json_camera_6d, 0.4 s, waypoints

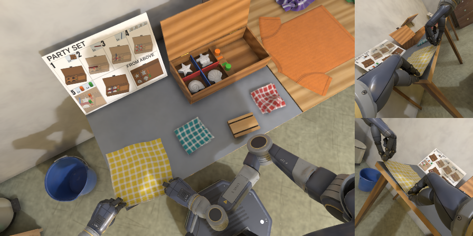R -38 281 883, -36 6 93, -75 -62 -25, 0, tips 16 38 125, 24 48 125, 7 50 126, -10 41 58, -21 39 53. L -219 339 866, 27 -10 96, -43 88 21, 0, tips 15 -40 126, 25 -51 126, 6 -49 125, -10 -40 58, -21 -40 53. Base. Camera 946, -1 -32 -95
{"right": {"position": [-0.038, 0.281, 0.883], "rotation": [-0.559, 0.785, -0.268, -0.747, -0.616, -0.248], "gripper": 0.000, "thumb": [0.016, 0.038, 0.125], "index": [0.024, 0.048, 0.125], "middle": [0.007, 0.050, 0.126], "ring": [-0.010, 0.041, 0.058], "little": [-0.021, 0.039, 0.053]}, "left": {"position": [-0.219, 0.339, 0.866], "rotation": [0.860, 0.472, -0.196, -0.433, 0.877, 0.210], "gripper": 0.000, "thumb": [0.015, -0.040, 0.126], "index": [0.025, -0.051, 0.126], "middle": [0.006, -0.049, 0.125], "ring": [-0.010, -0.040, 0.058], "little": [-0.021, -0.040, 0.053]}, "base": [0.000, 0.000, 0.000]}

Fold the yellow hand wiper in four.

{"right": {"position": [-0.043, 0.261, 0.850], "rotation": [-0.607, 0.724, -0.327, -0.715, -0.677, -0.173], "gripper": 0.000, "thumb": [0.016, 0.057, 0.118], "index": [0.022, 0.041, 0.122], "middle": [0.006, 0.041, 0.122], "ring": [-0.011, 0.042, 0.056], "little": [-0.021, 0.041, 0.052]}, "left": {"position": [-0.222, 0.324, 0.831], "rotation": [0.892, 0.306, -0.332, -0.257, 0.949, 0.184], "gripper": 0.001, "thumb": [0.016, -0.059, 0.119], "index": [0.022, -0.042, 0.122], "middle": [0.005, -0.041, 0.121], "ring": [-0.010, -0.041, 0.058], "little": [-0.021, -0.041, 0.051]}, "base": [0.000, 0.000, 0.000]}
